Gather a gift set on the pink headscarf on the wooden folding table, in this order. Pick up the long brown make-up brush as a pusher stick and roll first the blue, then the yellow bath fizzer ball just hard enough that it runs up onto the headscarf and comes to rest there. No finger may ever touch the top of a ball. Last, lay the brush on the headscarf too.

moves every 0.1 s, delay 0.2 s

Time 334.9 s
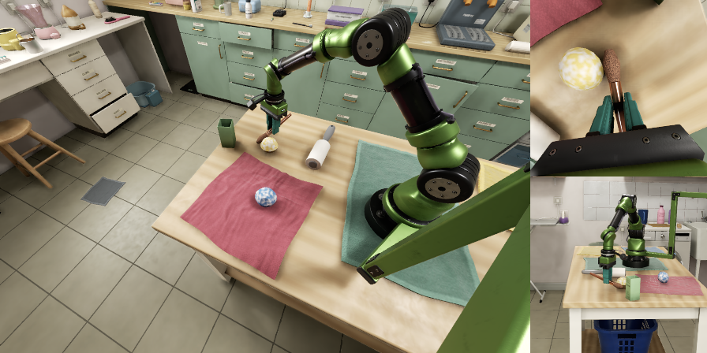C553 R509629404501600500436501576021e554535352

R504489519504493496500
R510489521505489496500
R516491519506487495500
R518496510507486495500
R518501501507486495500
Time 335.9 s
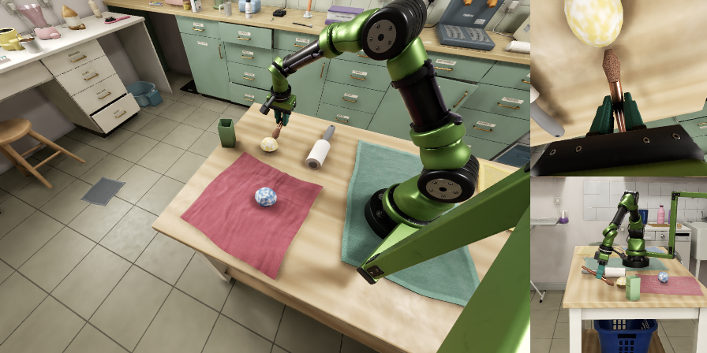C553 R519625408511597521413500549021e555529346

R486500477500500500500
R490500482
R494500488e501498497
R497500494
hold
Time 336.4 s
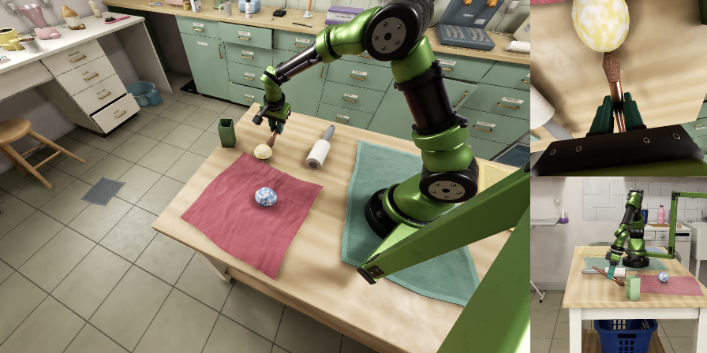C553 R513626398511597521413500549021e554527341

hold
R482476471
R464454440
R455455422
R455467420
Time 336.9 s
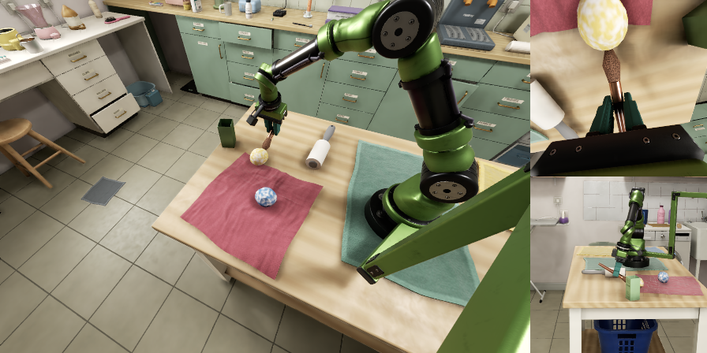C553 R505615384511597521413499549021e555523333

R470474445
R488480477
R497489495
hold
hold
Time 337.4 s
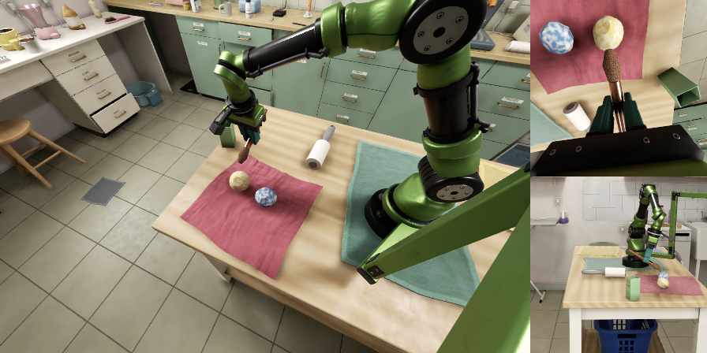C553 R492603360511597521413500549021e554521322

R500500500
hold
hold
hold
hold
